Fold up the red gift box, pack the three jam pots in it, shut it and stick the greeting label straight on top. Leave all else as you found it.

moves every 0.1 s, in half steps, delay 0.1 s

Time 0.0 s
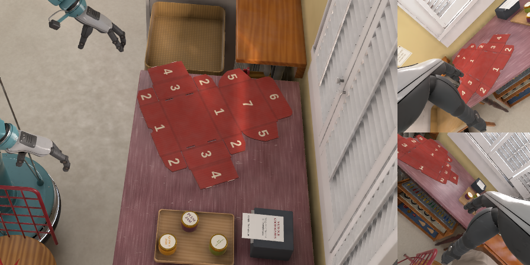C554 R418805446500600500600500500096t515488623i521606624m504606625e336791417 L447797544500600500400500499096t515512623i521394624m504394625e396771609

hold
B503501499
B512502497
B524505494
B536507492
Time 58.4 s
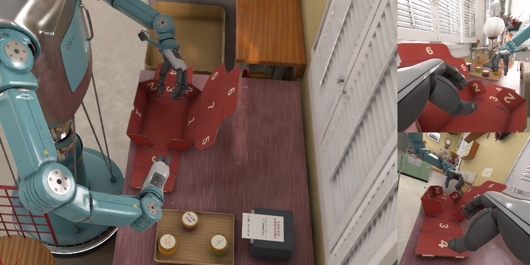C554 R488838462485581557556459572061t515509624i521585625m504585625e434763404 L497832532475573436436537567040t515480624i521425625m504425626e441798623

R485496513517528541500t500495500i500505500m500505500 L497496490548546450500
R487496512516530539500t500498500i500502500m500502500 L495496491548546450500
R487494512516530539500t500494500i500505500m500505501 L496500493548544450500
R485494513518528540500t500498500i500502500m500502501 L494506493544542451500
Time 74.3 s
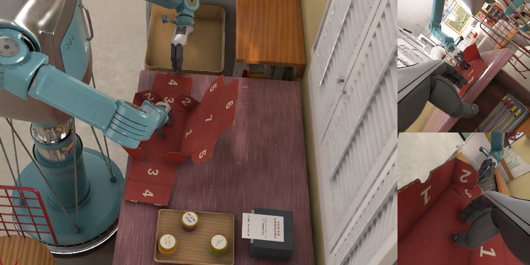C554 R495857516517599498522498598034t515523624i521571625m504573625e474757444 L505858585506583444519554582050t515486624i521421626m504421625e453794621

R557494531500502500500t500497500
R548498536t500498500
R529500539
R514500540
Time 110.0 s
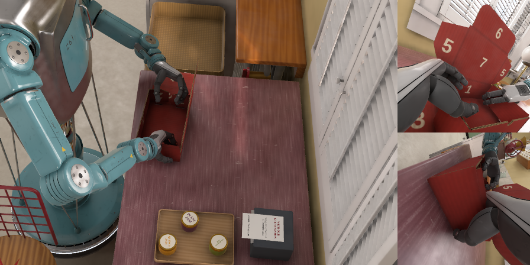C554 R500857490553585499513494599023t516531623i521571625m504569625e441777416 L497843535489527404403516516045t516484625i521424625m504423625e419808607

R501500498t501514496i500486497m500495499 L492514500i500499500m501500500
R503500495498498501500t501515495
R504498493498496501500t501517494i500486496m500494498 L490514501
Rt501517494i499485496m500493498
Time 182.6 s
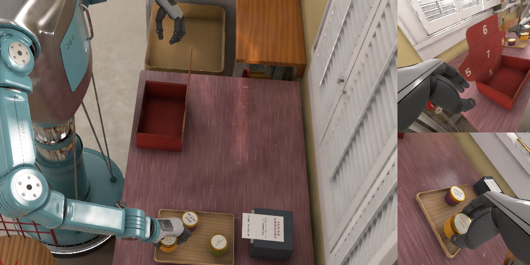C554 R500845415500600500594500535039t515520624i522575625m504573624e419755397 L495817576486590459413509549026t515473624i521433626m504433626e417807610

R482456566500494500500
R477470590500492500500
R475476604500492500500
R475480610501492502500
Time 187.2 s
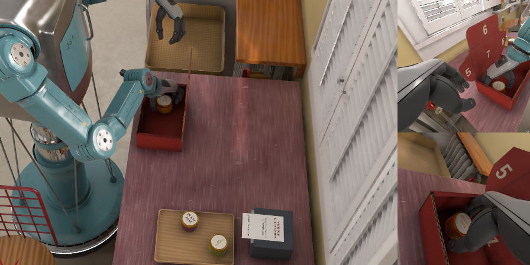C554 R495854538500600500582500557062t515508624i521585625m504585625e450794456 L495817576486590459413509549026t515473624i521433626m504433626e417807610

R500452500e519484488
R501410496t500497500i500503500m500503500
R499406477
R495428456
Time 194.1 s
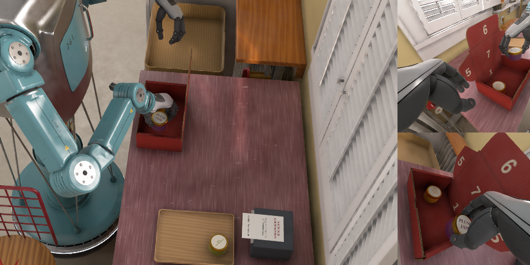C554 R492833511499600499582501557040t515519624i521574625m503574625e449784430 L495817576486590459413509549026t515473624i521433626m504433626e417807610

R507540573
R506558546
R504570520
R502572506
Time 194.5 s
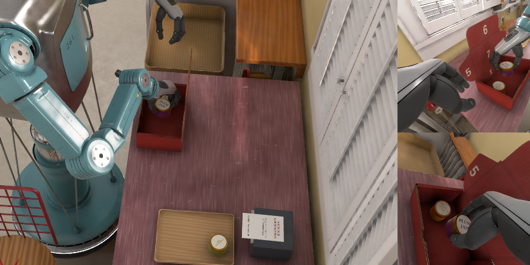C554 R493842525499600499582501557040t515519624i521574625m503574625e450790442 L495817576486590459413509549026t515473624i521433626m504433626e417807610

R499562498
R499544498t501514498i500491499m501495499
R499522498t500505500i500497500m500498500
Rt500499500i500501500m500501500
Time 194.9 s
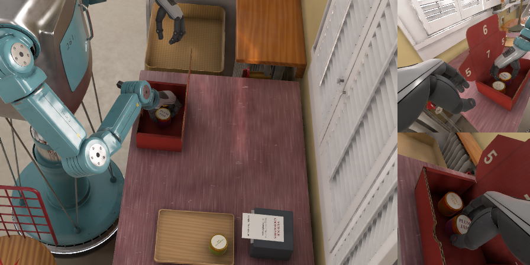C554 R493853525500600500582500558040t515518624i521574625m504573625e447793444 L495817576486590459413509549026t515473624i521433626m504433626e417807610

Ri500502500m500502500
Rt500499500i500502500m500503500
Rt500498500i500502500m500503500
Rt500495500i500506500m500506500
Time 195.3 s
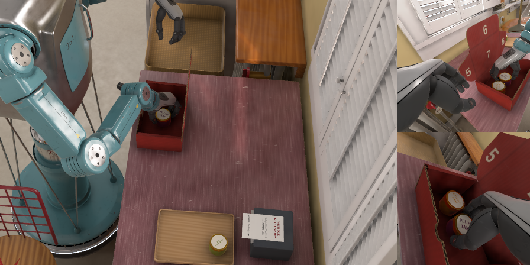C554 R493854525500600500582500558045t515517624i521576625m504576625e447793444 L495817576486590459413509549026t515473624i521433626m504433626e417807610

Rt500492500i500510500m500509500
R500500500i500507500
hold
hold
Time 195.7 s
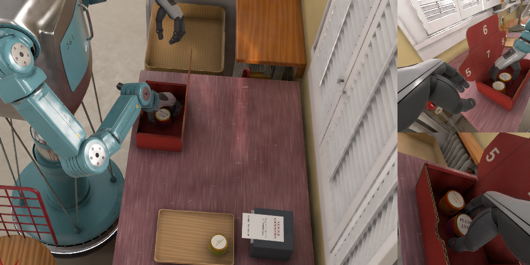C554 R493854525500600500582500557061t515509624i521585625m503585625e447793444 L495817576486590459413509549026t515473624i521433626m504433626e417807610

Rm501500500
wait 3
R500454500e517484488
R501410496t500498500i500503500m500502500
R498404480t500497500m500503500
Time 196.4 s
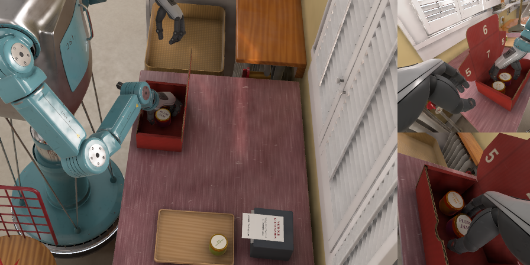C554 R493848525500600500582500557062t515508624i521585625m504585625e449790441 L495817576486590459413509549026t515473624i521433626m504433626e417807610

R494426458i500503500
R491452430
R490472405500502500500
R489486393500510500500e457460413
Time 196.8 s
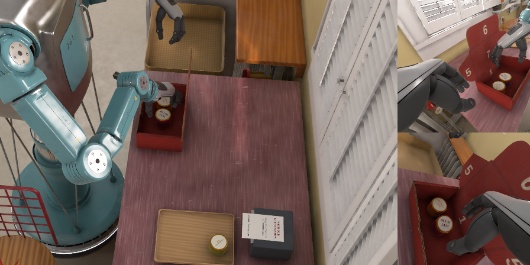C554 R492834513500600500582500557068t515506624i521588625m504588625e446784428 L495817576486590459413509549026t515473624i521433626m504433626e417807610

R492490390501520502500
R496492389501532502500
R500494389498542501500
R502496389498546501500
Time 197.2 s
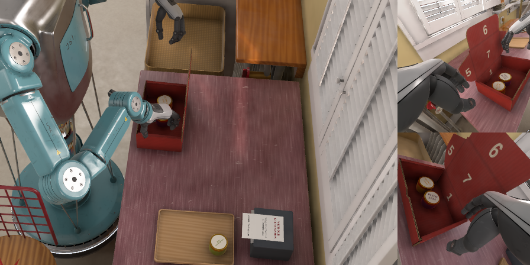C554 R490832490499600500591500542068t515506624i521588625m504588625e435776412 L495817576486590459413509549026t515473624i521433626m504433626e417807610

R506496389500548500500
R513496392500548500500
R523498395498546501500e472468471
R532502398498544501500e485472479
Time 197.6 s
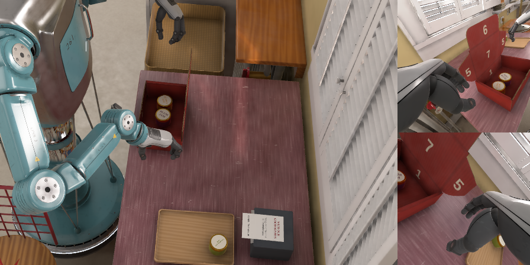C554 R492831467499600501600501508068t515506624i521588625m504588625e425770404 L495817576486590459413509549026t515473624i521433626m504433626e417807610

R544504403498542501500
R553506407498540501500
R563506410499538498500
R570506414499536498500
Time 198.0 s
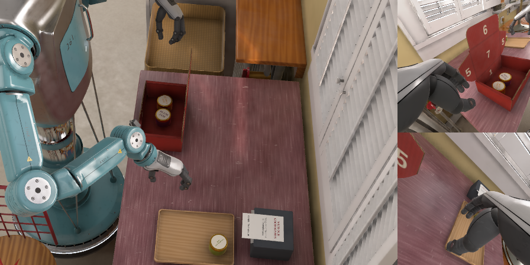C554 R502832446499600500598501478068t515506624i521588625m504588625e426768403 L495817576486590459413509549026t515473624i521433626m504433626e418807610

R573506415498534501500
R570508414498536501500
R570508414499536498500
R570508414499536498500e545506524
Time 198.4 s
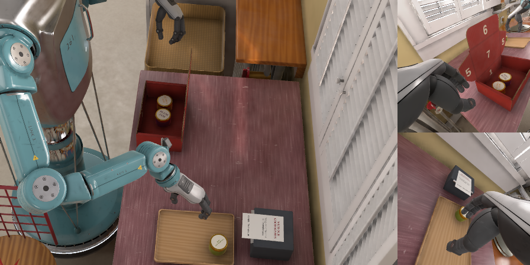C554 R517833428499600500588501453068t515506624i521588625m504588625e433770407 L495817576486590459413509549026t515473624i521433626m504433626e418807610

R566506420499532498500e550502527
R543504449498520499500
R516502483
hold
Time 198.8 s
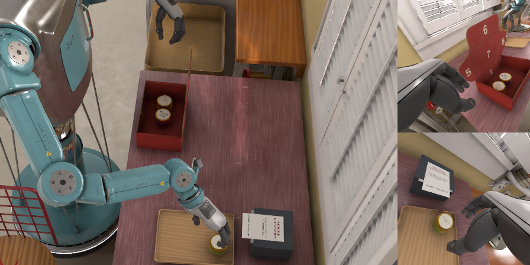C554 R528834414499600500578501437068t515506624i521588625m504588625e440770411 L495817576486590459413509549026t515473624i521433626m504433626e417807610

hold
R500500500500500500500
R500500500
hold
R511516501t500501500i500499500
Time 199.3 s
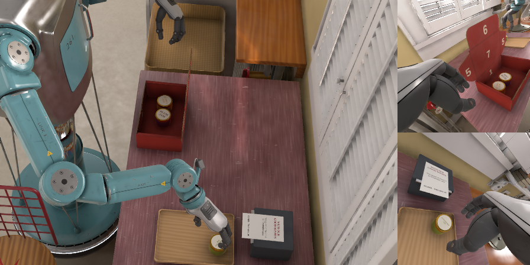C554 R528834414500600500578500437068t515506624i521588625m504588625e440770411 L495817576486590459413509549026t515473624i521433626m504433626e417807610

R530546502t500507500i500495500m500498500
R539564503t500503500i500497500
R530564502t500505500i500497500
R515558500t500499500m500497500
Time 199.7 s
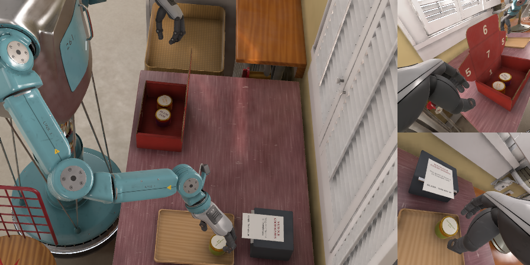C554 R534844415499600500578501437061t515510624i521585625m504587625e446775419 L495817576486590459413509549026t515473624i521433626m504433626e417807610

R506552500m500498500
R502538501t500499500
R500518500
R500504500499500498500
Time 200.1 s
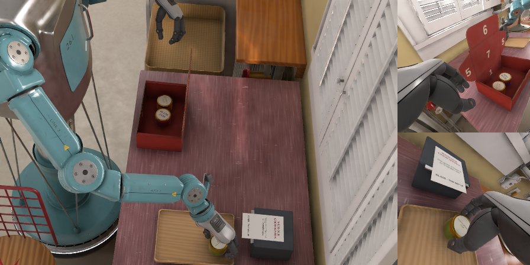C554 R535853415499600500578501437060t515509624i521584625m504585625e448778423 L495817576486590459413509549026t515473624i521433626m504433626e417807610

hold
R500500500t500506500i500494500m500494500
Rt500511500i500488500m500489500
Rt500512500i500488500m500488500
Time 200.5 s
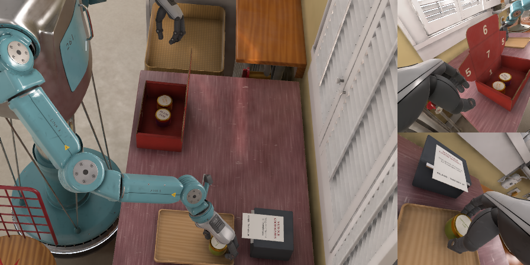C554 R535853415500600500578500437055t515512624i521581625m504582625e448778423 L495817576486590459413509549026t515473624i521433626m504433626e417807610

Rt500501500i500499500m500499500
Rt501505499i500498499m500502499
Rt501513498i500493499m500500499
Rt501518497i500489498m500496499
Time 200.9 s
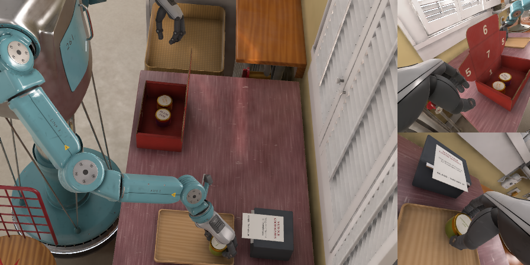C554 R535853415500600500578500437044t515518624i521576625m504577625e448778423 L495817576486590459413509549026t515473624i521433626m504433626e417807610

Rt501515497
Rt501518496i499485497m500493499
Rt502518496i499484497m500493499
hold
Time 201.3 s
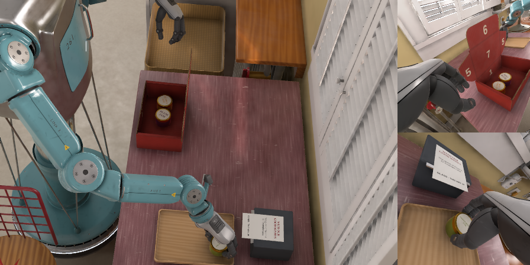C554 R535853415500600500578500437040t515520624i521575625m504574625e448778423 L495817576486590459413509549026t515473624i521433626m504433626e417807610

Ri499485497
hold
R500494500
R498466499
R492436500500498500500
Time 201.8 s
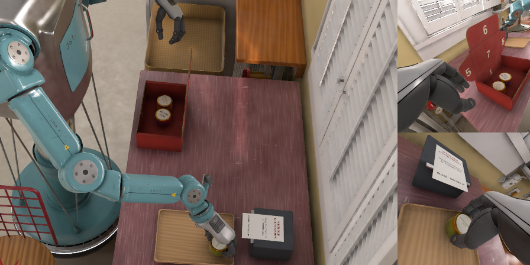C554 R535852415500600500578500437040t515519624i521574625m504574625e447777422 L495817576486590459413509549026t515473624i521433626m504433626e417807610

R479430513500494500500
R465442529500488500500e465474452
R448460549500480500500
R432474566501472502500
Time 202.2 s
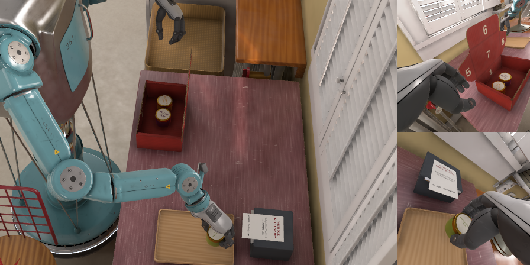C554 R530839419501600499582499442040t515519624i521574625m504574625e440772412 L495817576486590459413509549026t515473624i521433626m504433626e417807610

R421484578501468502500
R420486581502466501500
R418486581502466501500
R418486581501466502500
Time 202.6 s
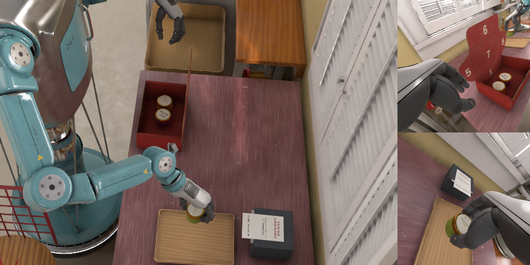C554 R514835435500600500593499463040t515519624i521574625m504574625e429770405 L495817576486590459413509549026t515473624i521433626m504433626e418807610

R420488582501466502500
R425488585500466500500e480490489
R435490589500462500500
R444490592501458502500
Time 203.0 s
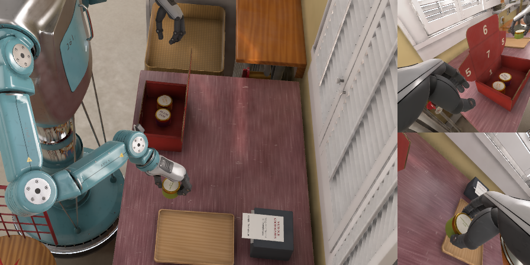C554 R497832452501600499599499487040t515519624i521574625m504574625e424768403 L495817576486590459413509549026t515473624i521433626m504433626e418807610

R459492598502454501500
R472494602501450502500
R489496608500444500500
R499498613500442500500
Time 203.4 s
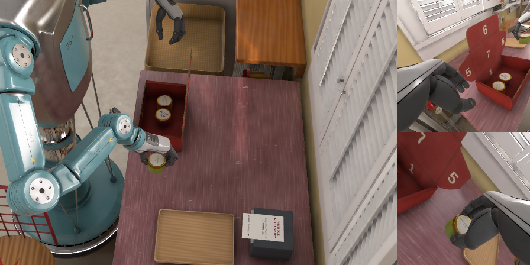C554 R490831473500600499598500522040t515519624i521574625m504574625e429773407 L495817576486590459413509549026t515473624i521433626m504433626e417807610

R503500614501446502500e566524545
R507504613502454501500e569524555
R510512608502472499500e560532568
R511524599500488500500
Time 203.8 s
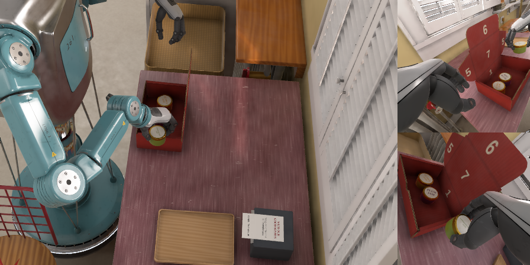C554 R490831494500600500585500553040t515519624i521574625m504574625e439777415 L495817576486590459413509549026t515473624i521433626m504433626e418807610

R509542572500496500500
R506562542
R503574516
R501576504
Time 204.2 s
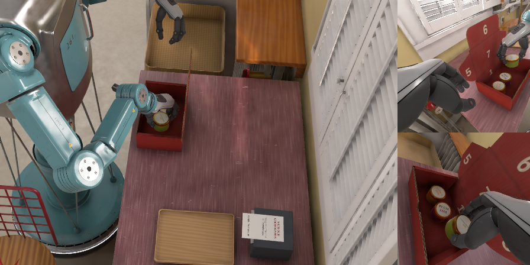C554 R492842511500600499581501558040t515519624i521574625m504574625e444787430 L495817576486590459413509549026t515473624i521433626m504433626e417807610

R500562500
R500542500t501514497i500490498m500495498
R500520500t500505500i500497500m500498500
Rt500499500i500501500m500501500
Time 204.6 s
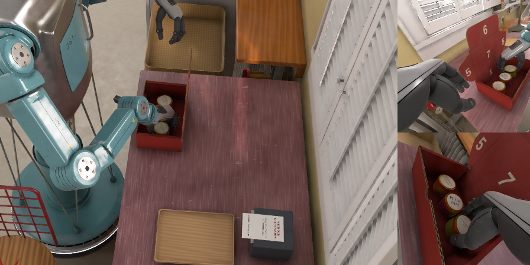C554 R493853511500600500581500558040t515518624i521573625m504573624e442790432 L495817576486590459413509549026t515473624i521433626m504433626e417807610

R499506498i500502500m500502501
Rt500499500i500503500m500503500
Rt500499500i500503500m500503500
Rt500495500i500506500m500506500
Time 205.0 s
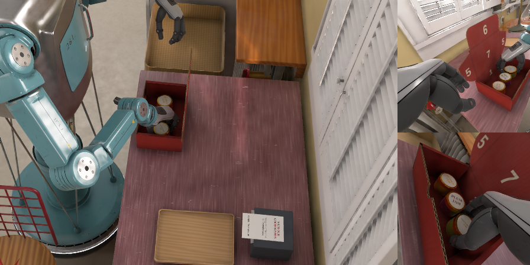C554 R492854511500600500582500558045t515516624i521576625m504576625e442790432 L495817576486590459413509549026t515473624i521433626m504433626e417807610

Rt500491500i500509500m500509500
Rt500493500
hold
hold
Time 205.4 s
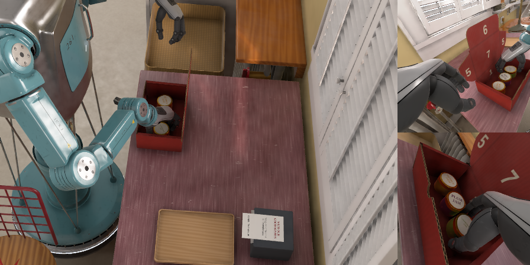C554 R492854511500600500582500558061t515509624i521585625m504585625e442790432 L495817576486590459413509549026t515473624i521433626m504433626e417807610

hold
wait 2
R498464501e511486488 L510498497499492502500
R498430499t500504500i500497500m500497500e516474478 L521496494495486504500
R499412496502500501500t500510500i500491500m500492500e518470476 L527496492495484504500
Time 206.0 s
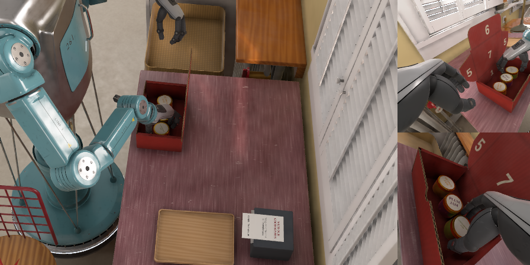C554 R492847511500600500582500558061t515509624i521585625m504585625e444787430 L497816575487589457411508544026t515473624i521433626m504433626e419807608

R499410490505504503500t500513500i500487500m500488500e513470473 L529498491495484504500
R495420464512514507500t500512500i500488500m500488500 L529498491495484506500
R492436433520524511500t500510500i500490500m500489500 L530496489493484506500e518500499
R491446413527530515500t501507498i499495499m500498499 L528496489493484506500e516498510
